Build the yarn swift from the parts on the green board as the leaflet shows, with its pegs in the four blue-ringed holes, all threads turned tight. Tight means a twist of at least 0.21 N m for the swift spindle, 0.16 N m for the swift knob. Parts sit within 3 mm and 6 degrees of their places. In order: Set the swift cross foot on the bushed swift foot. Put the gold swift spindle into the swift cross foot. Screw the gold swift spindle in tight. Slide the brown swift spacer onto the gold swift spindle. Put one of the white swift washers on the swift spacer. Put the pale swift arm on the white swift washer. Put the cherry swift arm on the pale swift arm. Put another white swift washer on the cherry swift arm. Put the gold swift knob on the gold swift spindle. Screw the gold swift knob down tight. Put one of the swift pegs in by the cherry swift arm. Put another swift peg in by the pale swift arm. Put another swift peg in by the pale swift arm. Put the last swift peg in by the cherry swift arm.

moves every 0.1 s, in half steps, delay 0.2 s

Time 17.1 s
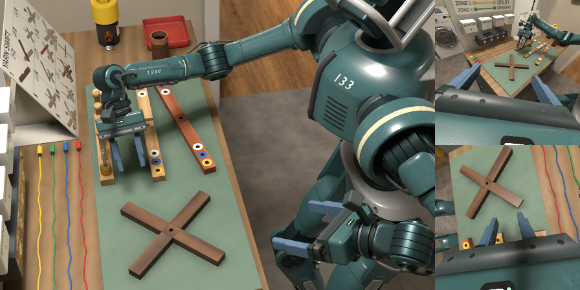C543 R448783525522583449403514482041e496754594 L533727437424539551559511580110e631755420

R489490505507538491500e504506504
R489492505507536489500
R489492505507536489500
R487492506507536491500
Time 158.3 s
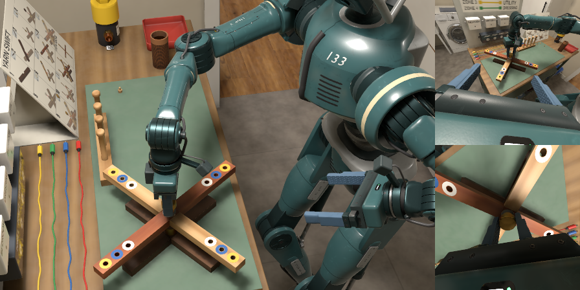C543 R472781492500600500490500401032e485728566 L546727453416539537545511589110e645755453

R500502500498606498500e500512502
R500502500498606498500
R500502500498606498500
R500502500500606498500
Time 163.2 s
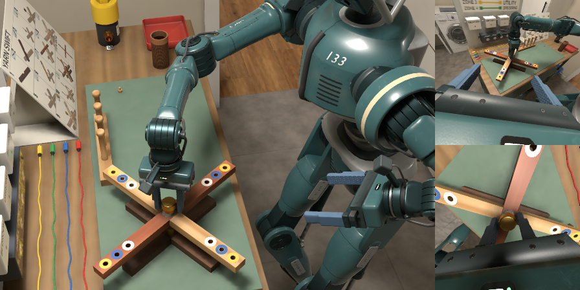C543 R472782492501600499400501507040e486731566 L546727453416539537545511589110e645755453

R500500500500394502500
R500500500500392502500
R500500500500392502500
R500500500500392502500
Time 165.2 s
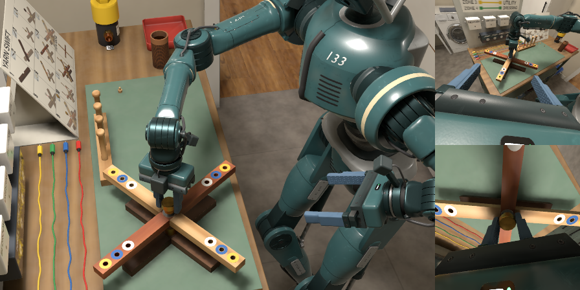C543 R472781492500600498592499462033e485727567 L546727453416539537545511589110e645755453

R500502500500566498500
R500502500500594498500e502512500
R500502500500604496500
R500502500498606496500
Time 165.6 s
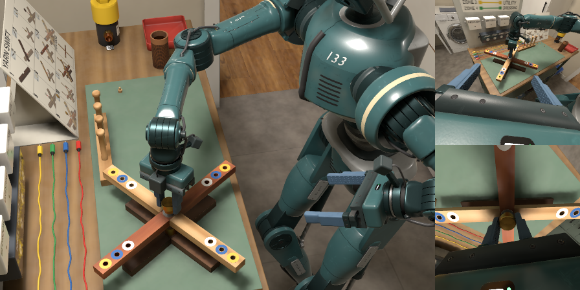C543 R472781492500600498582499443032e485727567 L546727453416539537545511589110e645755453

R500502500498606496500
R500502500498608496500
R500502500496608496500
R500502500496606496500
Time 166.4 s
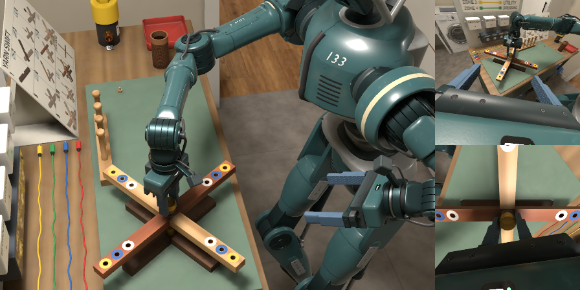C543 R472782492501600499446500416032e485729566 L546727453416539537545511589110e645755453

R500502500498606498500
R500502500500606498500
R500502500500606498500
R500502500498608496500
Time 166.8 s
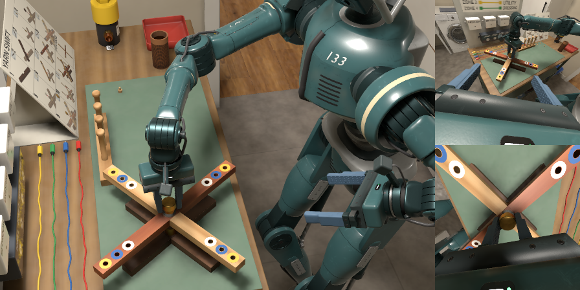C543 R472782492500600498402500479032e486731567 L546727453416539537545511589110e645755453

R500502500498608496500e502514500
R500502500498606496500
R500502500497606494500
R500502500497608494500
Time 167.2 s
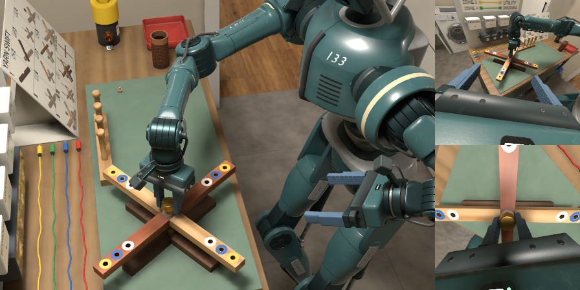C543 R472782492499600499415500553032e486732566 L546727453416539537545511589110e645755453

R500502500497608494500
R500502498498608496500
R500502498496608496500e504520502
R500502498496606498500
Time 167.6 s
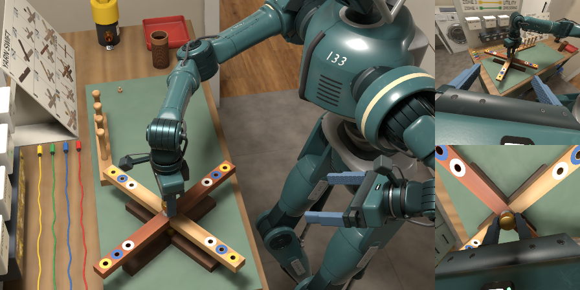C543 R472782493500600500477500597032e487734566 L546727453416539537545511589110e645755453

R500502498496606498500
R500502498496606498500
R500502498496606498500
R500502498498608498500
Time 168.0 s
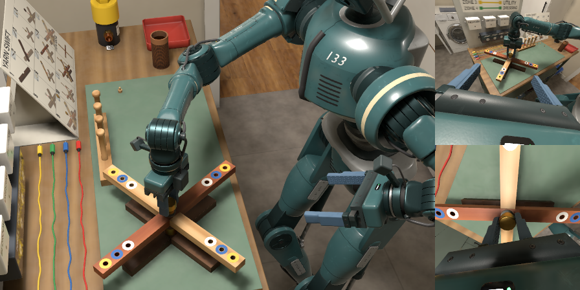C543 R472782493500600500552500585032e488737565 L546727453416539537545511589110e645755453

R500502498498606498500
R500502500498584498500
R500500500498544498500
hold
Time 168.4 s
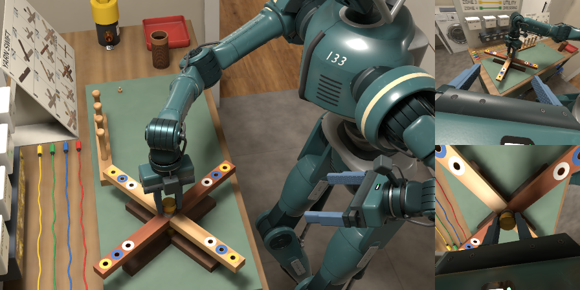C543 R472782492500600499597500525032e489739565 L546727453416539537545511589110e645755453

hold
R500500498500500500510
R500500498500500500508
R500500500
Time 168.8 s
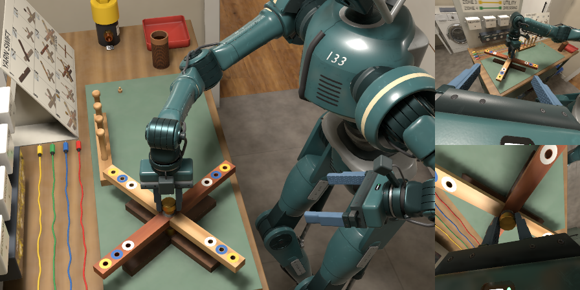C543 R472782492500600498600500505032e489740565 L546727453416539537545511589110e645755453

hold
R500500500500492500500
R500500500500456500500
R500500500500418502500
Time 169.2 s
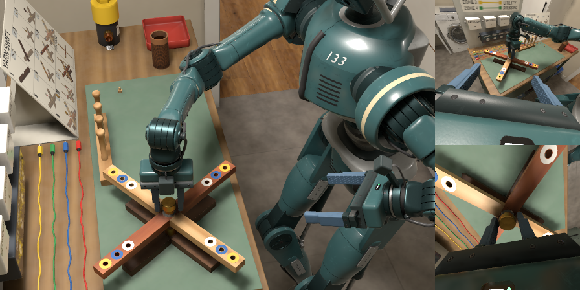C543 R472782492500600498600500505040e489740565 L546727453416539537545511589110e645755453

R500500500500398502500
R500500500500394502500
R500500500500394502500
R500500500500394502500e498494500
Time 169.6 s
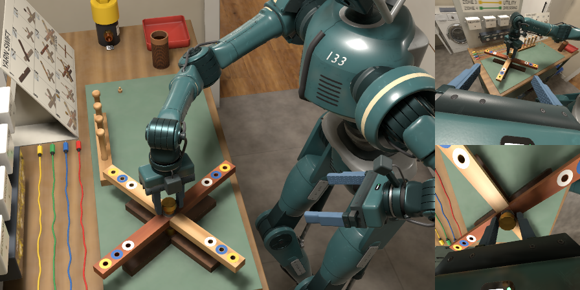C543 R472782492501600498585500552040e488738565 L545727453416539537545511589110e645755453

R500500500500394504500
R500500500500392504500
R500500500500394502500
R500500500500394502500
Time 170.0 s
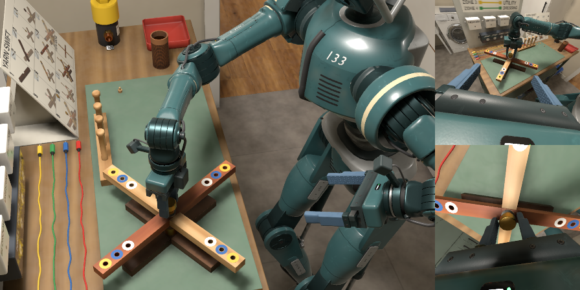C543 R472782492501600498524502597040e487736566 L545727453416539537545511589110e645755453

R500500500500392502500
R500500500500394502500
R498500500500394504500
R500500500500392504500
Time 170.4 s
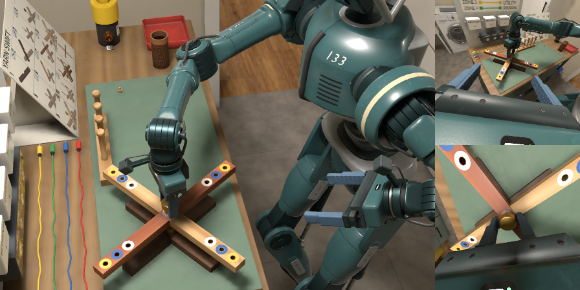C543 R472782492501600498449502586040e486734566 L545727453416539537545511589110e645755453

R500500500500394502500
R500500500500394502500
R500500500500394502500e500500498
R502500500502394502500
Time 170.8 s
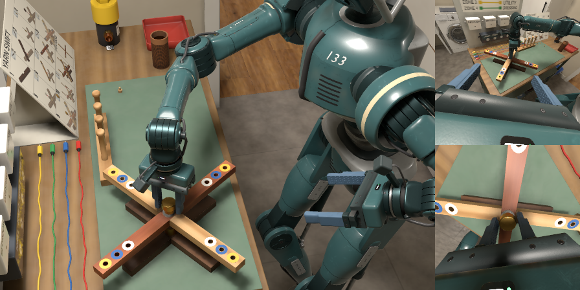C543 R472782492501600498403501525040e486732567 L546727453416539537545511589110e645755453

R502500500502394502500
R500498500500392502500
R498500502500394502500
R498500500500394502500
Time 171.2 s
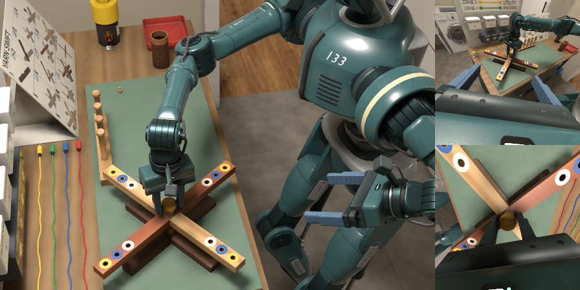C543 R472782492501600499413500450040e486731566 L546727453416539537545511589110e645755453

R500500500500394502500
R500500500500394502500
R500500500500392502500
R500500500500394502500
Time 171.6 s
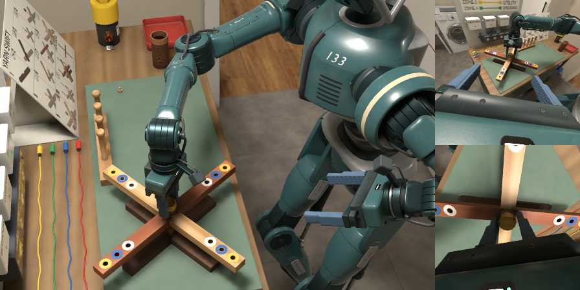C543 R472782492501600499473499404040e485729567 L545727453416539537545511589110e645755453

R500500500500394502500
R500500500500394502500
R500500500500394502500
R500500500500400502500
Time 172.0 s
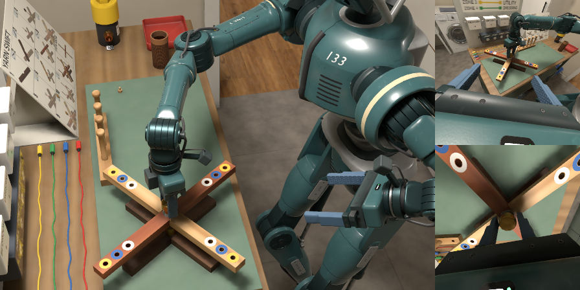C543 R472782492501600498548498412040e485728567 L545727453416539537545511589110e645755453

R500500500500436502500
R500500500500476502500
hold
hold
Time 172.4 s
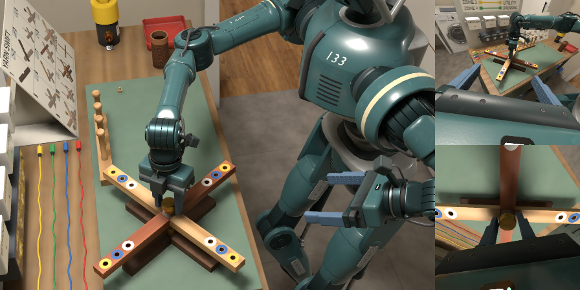C543 R472782492501600498592499460040e485727567 L546727453416539537545511589110e645755453

R500500500500502500460
hold
hold
hold
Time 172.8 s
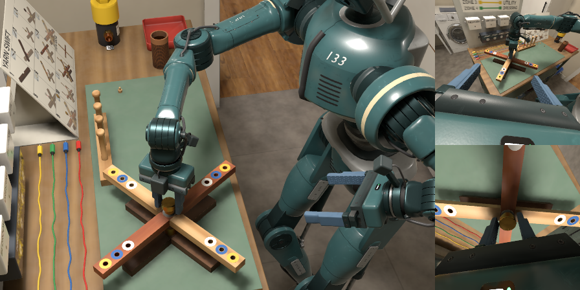C543 R472782492500600498592499462037e485727567 L546727453416539537545511589110e645755453

R500500500500506500500
R500502500500542498500e502510498
R500504500500582498500
R500506500500602496500
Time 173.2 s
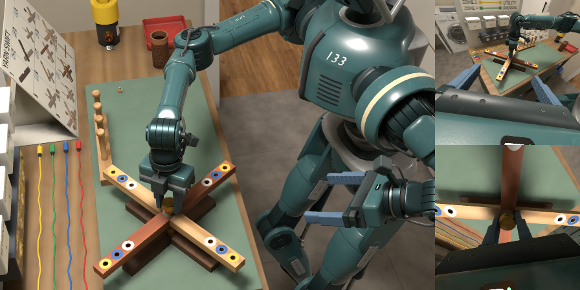C543 R472782492500600498592499460032e485727567 L546727453416539537545511589110e645755453

R500506500498606496500
R500506500498608496500
R500506500498606496500
R500506500498606496500
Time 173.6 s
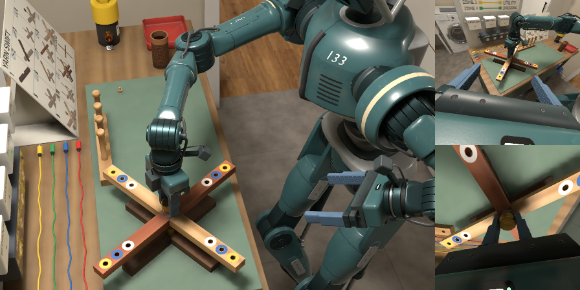C543 R472782492500600499548499412032e485728566 L546727453416539537545511589110e645755453

R500506500496608496500
R500506500496608496500
R500506500496608498500
R500506500498608498500e500516502
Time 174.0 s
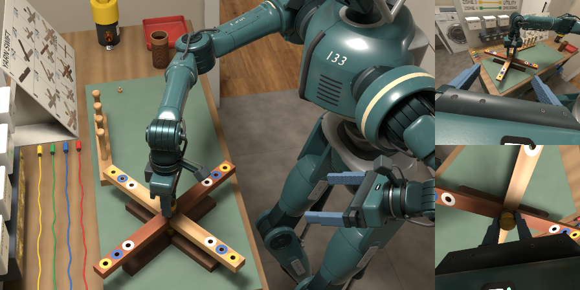C543 R472782492500600500473500404032e485729566 L546727453416539537545511589110e645755453

R500506500498606498500
R500506500498606498500
R500506500498606498500
R500506500500608498500
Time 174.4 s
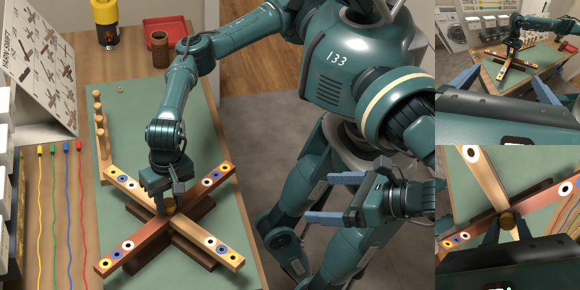C543 R472782492501600499413500451032e486731566 L546727453416539537545511589110e645755453

R500506500500606496500
R500506500500606496500
R500506500498606496500
R500506500498608496500e504518500
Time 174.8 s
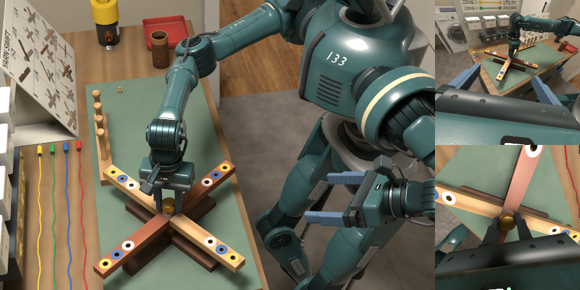C543 R472782492500600499403500525032e486732566 L546727453416539537545511589110e645755453

R500506500497606494500
R500506498495606494500
R500506498496604496500
R500506498496588496500
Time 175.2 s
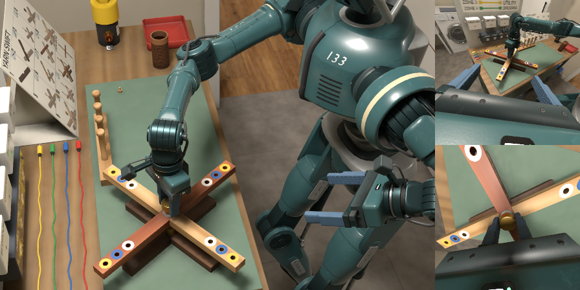C543 R472782492499600500448500585032e487734566 L546727453416539537545511589110e645755453

R500506498496574496500
R500506498496566498500
R500506498498562498500
R500504498498540498500
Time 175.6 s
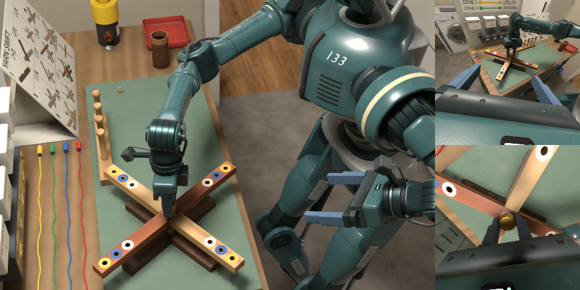C543 R472782493500600499509501600032e487735565 L546727453416539537545511589110e645755453

hold
R498504500500506500500
hold
R500504500500504500512
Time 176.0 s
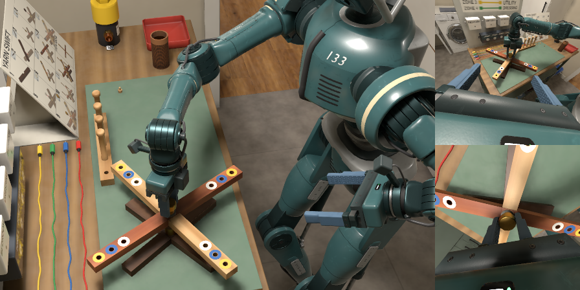C543 R472782492501600498536501593032e487736566 L546727453416539537545511589110e645755453

hold
hold
hold
hold
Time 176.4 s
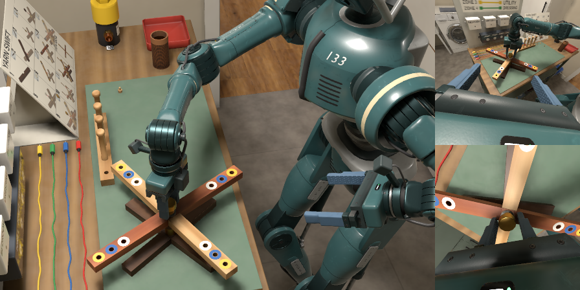C543 R472783492501600499537501593044e487737566 L545727453416539537545511589110e645755453

hold
R500500500500462502500
R500498500500424502500
R498496500500410502500
R498496500500408502500
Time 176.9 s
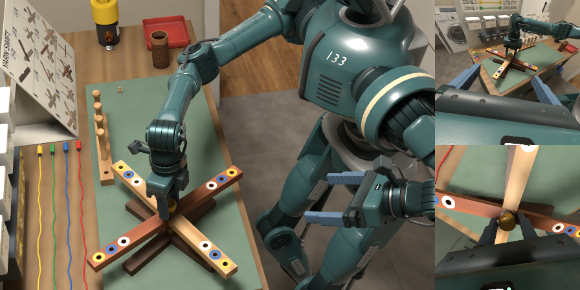C543 R472783492500600499528501596044e487736566 L545727453416539537545511589110e645755453

R500498500500408502500
R500498500500406502500
R500496500500406502500e500500500
R500496500500408502500
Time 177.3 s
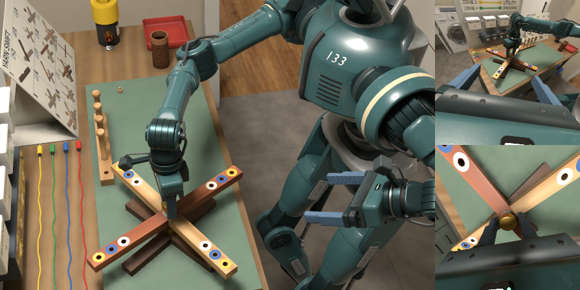C543 R472782492501600498463502593044e486734566 L545727453416539537545511589110e645755453

R500498500500408502500
R498492500500412502500
R500474502500444502500
R497456510498480502488
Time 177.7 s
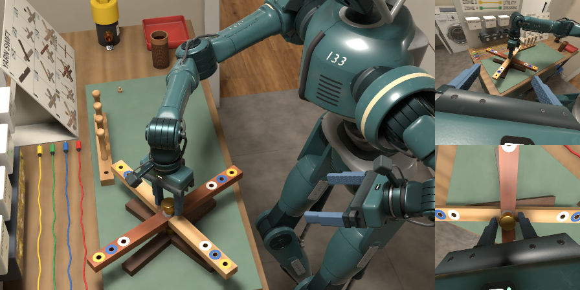C543 R472782492500600498413501549044e486733566 L546727453416539537545511589110e645755453

R480454540490500503500
R464466572483506506500
R452484594479510508500
R451494600477510511500
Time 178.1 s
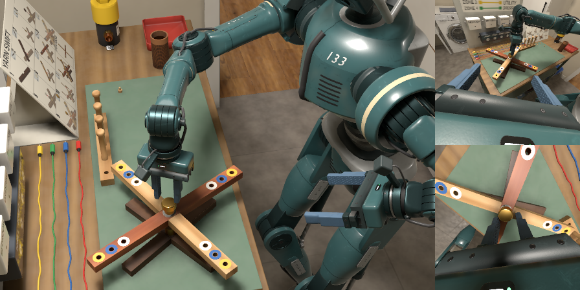C543 R470774496499600495403500526032e483730571 L546727453416539537545511589110e645755453

R451498600477508511500
R453498600477508509500
R451500600477508509500
R451500600477508509500
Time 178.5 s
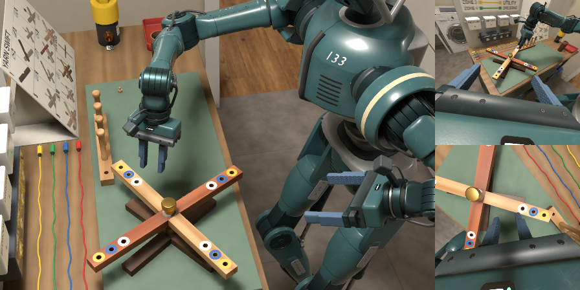C543 R460772516491597479405498532032e475734600 L546727453416539537545511589110e645755453

R451498600477508509500
R449498600477508509500
R451498600477508511500
R449498600477508511500
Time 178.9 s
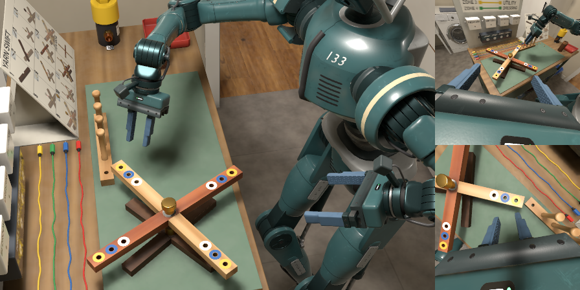C543 R450771537482591464408497538032e478738627 L546727453416539537545511589110e645755453

R451496600477508511500
R451496600477508509500
R449496602477508509500
R449498600477508511500
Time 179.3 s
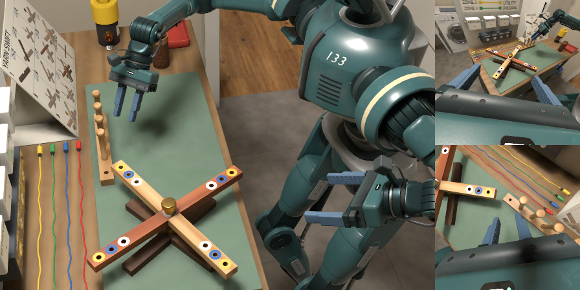C543 R439771558473582450410497544032e489738651 L546727453416539537545511589110e645755453

R451500598477508511500
R454506596477508509500
R459526583481508508500
R465548568485506508500
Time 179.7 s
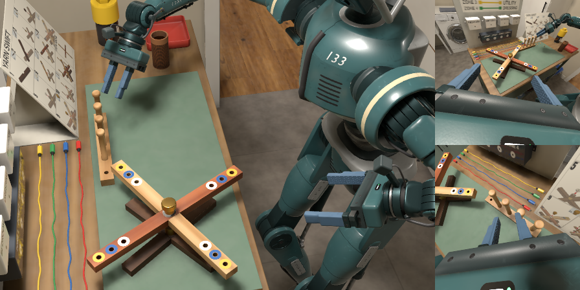C543 R429770580464571439413499550032e502734666 L546727453416539537545511589110e645755453

R478558541491504505500
R490554521
R496538504498500500500
R500524500
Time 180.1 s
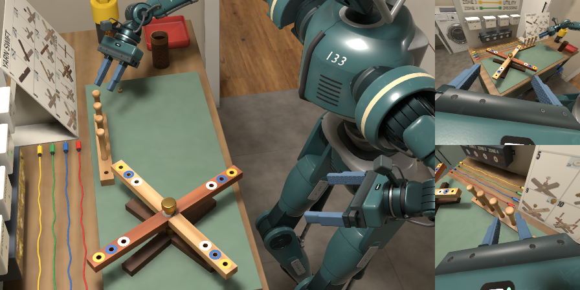C543 R422778594458561433416500554032e508733670 L545727453416539537545511589110e645755453

R500512500
hold
hold
hold
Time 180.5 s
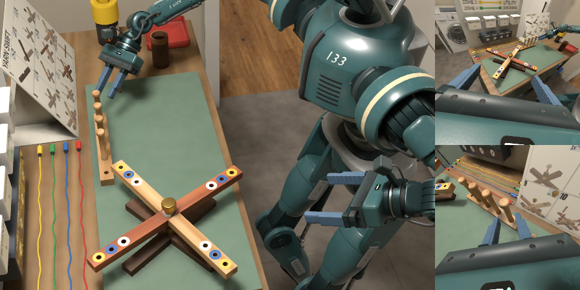C543 R421784595458560433416501554032e508736670 L545727453416539537545511589110e645755453

hold
R493508489502502502500
R485516477
R481522472502502502500
R481524474
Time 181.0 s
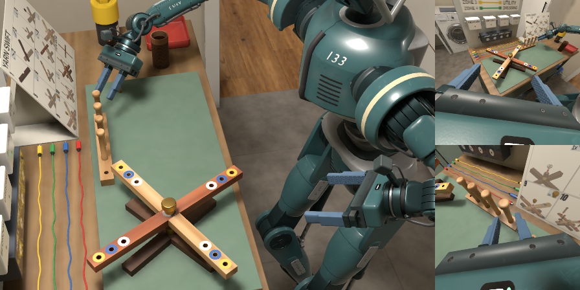C543 R421785594457561433416500554032e507736669 L546727453416539537545511589110e645755453

R483520476
R488516481
R493510489
R495506492
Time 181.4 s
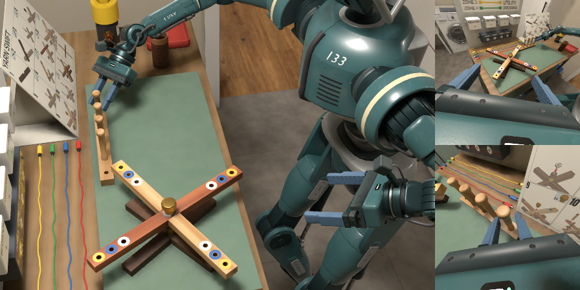C543 R417790588456561434416499555032e503741665 L545727453416539537545511589110e645755453

hold
hold
hold
R500500500500500500468
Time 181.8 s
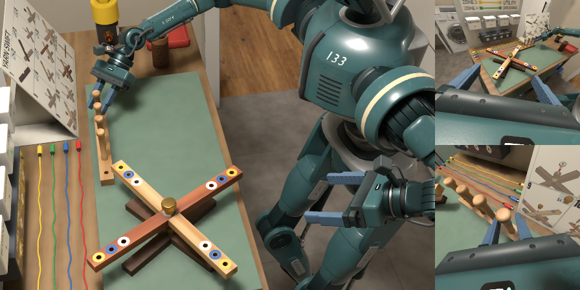C543 R416791587456561434416499555032e502743663 L545727453416539537545511589110e645755453

hold
hold
hold
hold
hold
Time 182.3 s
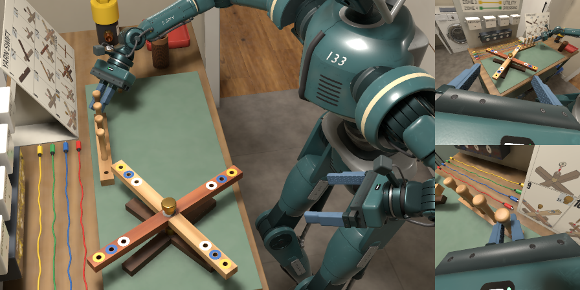C543 R416791587456561434416499555014e502743663 L545727453416539537545511589110e645755453

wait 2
R500482502
R500464502
R500450500
R502450500
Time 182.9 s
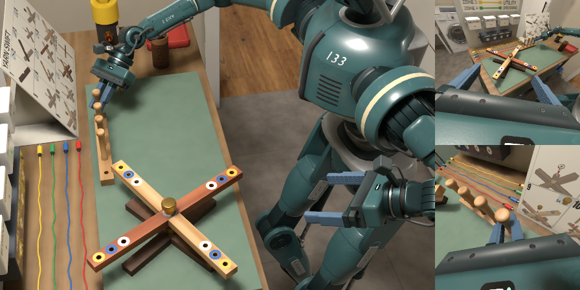C543 R416789587456561434416499555014e502742663 L545727453416539537545511589110e645755453

R500448500
R500450502
R500446500500498500500
R502442496
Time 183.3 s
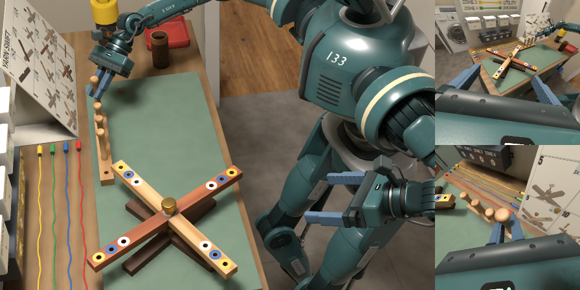C543 R416778587456561434416499555014e502738665 L545727453416539537545511589110e645755453

R504428479
R509420459
R516438430
R520464405e462502462
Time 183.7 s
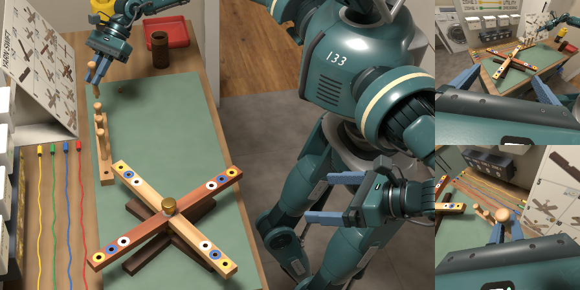C543 R416764584456561434416499554014e501735665 L545727453416539537545511589110e645755453

R522488391e456508453
R522496389
R524502387
R524502389
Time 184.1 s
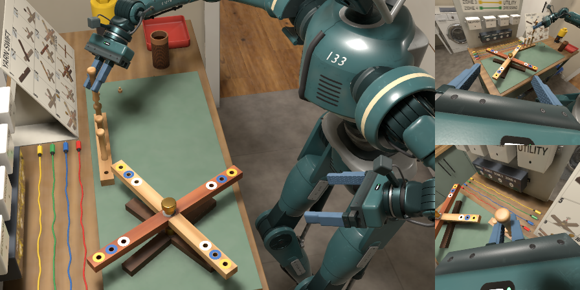C543 R420757564457561434416499554014e494735658 L545727453416539537545511589110e645755453

R524502389
R524500389
R522502389498500500500
R522502389
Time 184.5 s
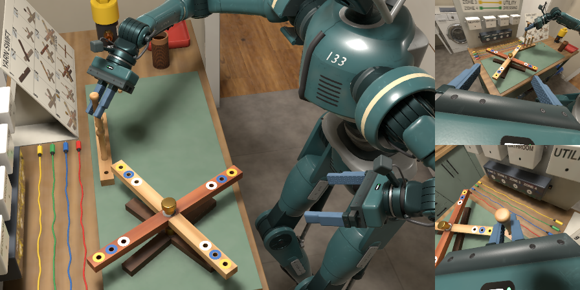C543 R425758540457561434416499554014e485739643 L545727453416539537545511589110e645755453

R524502389
R524500389
R524500391
R524502389e491494402
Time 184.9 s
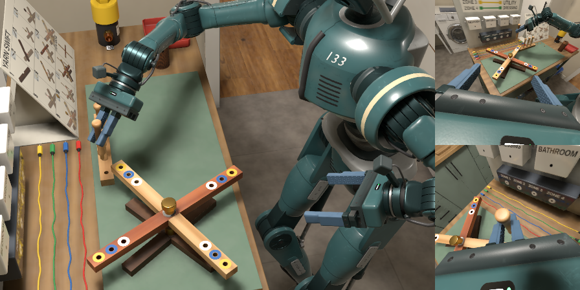C543 R430758517457561433416499554014e478742624 L545727453416539537545511589110e645755453

R524502389
R522500389
R522502389
R522502391498500500500
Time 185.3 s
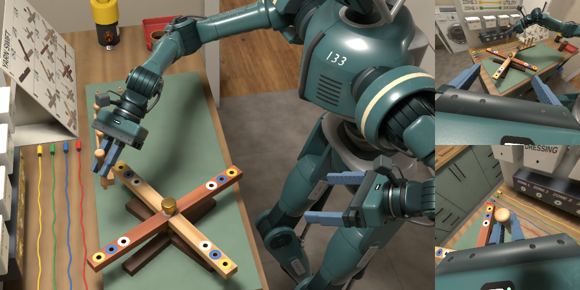C543 R435759493457561433416499554014e476742603 L545727453416539537545511589110e645755453

R522506393
R519512403
R515526434
R506534467
